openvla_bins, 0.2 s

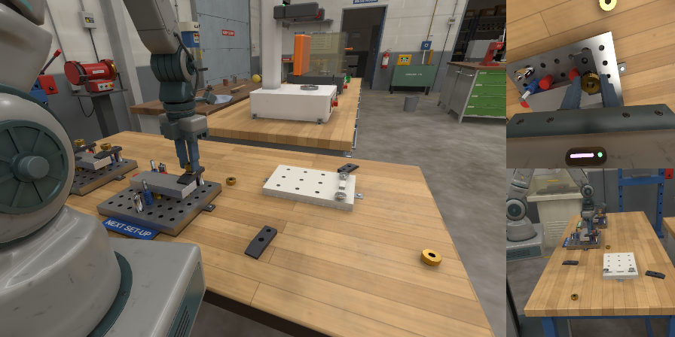R -154 -10 592, 3 90 44, 83 22 -51, 27. Base. Camera 342, -3 -90 -44

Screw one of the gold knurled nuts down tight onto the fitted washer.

128 127 128 130 202 164 40 128 128 128
